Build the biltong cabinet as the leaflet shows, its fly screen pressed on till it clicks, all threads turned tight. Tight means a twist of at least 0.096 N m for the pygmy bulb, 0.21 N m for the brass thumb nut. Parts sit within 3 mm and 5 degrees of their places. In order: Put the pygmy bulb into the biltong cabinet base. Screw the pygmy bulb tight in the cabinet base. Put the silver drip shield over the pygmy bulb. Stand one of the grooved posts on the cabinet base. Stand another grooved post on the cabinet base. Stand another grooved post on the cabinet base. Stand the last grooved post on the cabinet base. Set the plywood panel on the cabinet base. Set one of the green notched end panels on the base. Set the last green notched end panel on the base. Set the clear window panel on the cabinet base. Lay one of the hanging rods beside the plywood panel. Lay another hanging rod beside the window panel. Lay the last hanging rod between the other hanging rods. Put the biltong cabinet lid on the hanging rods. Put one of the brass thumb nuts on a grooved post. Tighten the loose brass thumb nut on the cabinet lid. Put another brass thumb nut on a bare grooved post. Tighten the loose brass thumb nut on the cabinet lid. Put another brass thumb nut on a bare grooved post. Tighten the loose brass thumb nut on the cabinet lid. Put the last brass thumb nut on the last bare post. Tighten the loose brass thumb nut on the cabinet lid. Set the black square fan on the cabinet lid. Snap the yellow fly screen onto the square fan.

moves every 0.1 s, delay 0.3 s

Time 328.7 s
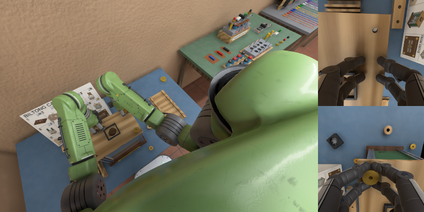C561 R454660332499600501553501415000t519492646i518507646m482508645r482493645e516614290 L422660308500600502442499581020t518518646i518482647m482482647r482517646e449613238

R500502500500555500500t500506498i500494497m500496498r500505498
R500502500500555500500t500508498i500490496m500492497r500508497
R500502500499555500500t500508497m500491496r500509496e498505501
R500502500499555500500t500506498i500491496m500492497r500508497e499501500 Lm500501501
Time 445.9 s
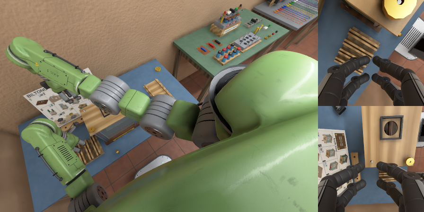C562 R399630336500600500556500417020t519482647i518518647m482518647r482482647e469581305 L399671284500600500592500460004t519510646i518490647m482490647r482509646e450629228

hold
hold
hold
R511501500 L503494504
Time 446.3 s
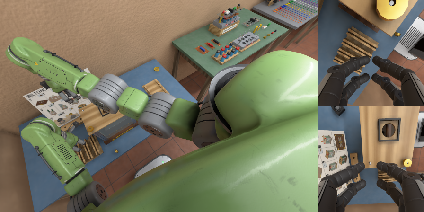C562 R397630337500600500556500417020t519482647i518518647m482518647r482482647e467579305 L397671285500600500592500460004t519510646i518490647m482490647r482509646e448629230

R514509506 L497492513
R520519514 L491487525
R526526519 L488483534
R533532522500499500500 L487478542500499500500
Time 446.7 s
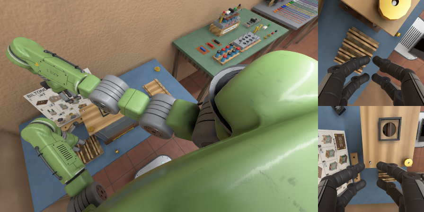C562 R398630337500600500556500417020t519482647i518518647m482518647r482482647e468581306 L398670286500600500592500460004t519510646i518490647m482490647r482509646e447628230

R538534523 L487476546
R538532521 L491478546
R534528518 L494483542
R527523515 L496488535
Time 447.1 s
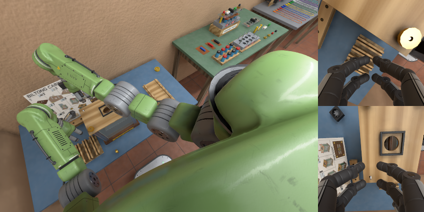C562 R409641344500600500557500418020t519482647i518518647m482518647r482482647e476592308 L393664299500600499592500460004t519510646i518490647m482490647r482509646e440623241

R521518512500499499500 L497492527
R514512508 L498495518
R509507504 L499497511
R505502501 L500498504
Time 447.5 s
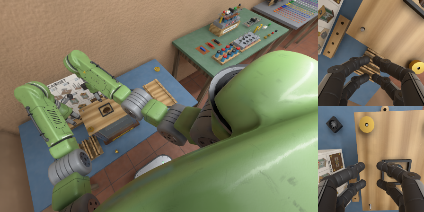C562 R421653352499600500557500418020t519482647i518518647m482518647r482482647e485603309 L388657317500600499592499461004t519510646i518490647m482490647r482509646e431616256

hold
hold
R501499499
hold
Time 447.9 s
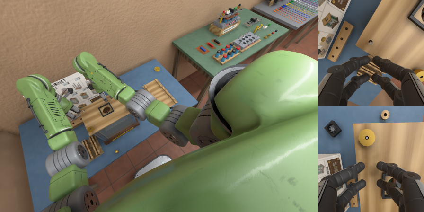C562 R426657355500600500558500418020t519482647i518518647m482518647r482482647e488606310 L388656323500600499592500461004t519510646i518490647m482490647r482509646e429614261

hold
L500500499
R501499500 L500500499
hold
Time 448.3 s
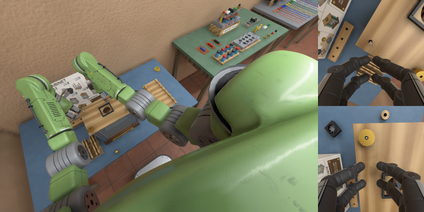C562 R426657355500600500558500418020t519482647i518518647m482518647r482482647e488605310 L388656323500600500592500461004t519510646i518490647m482490647r482509646e429614261

R501499499
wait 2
R505496503 L501499499500505500500
R509492506 L501499499500513500500
R512489509 L501499499500523500500
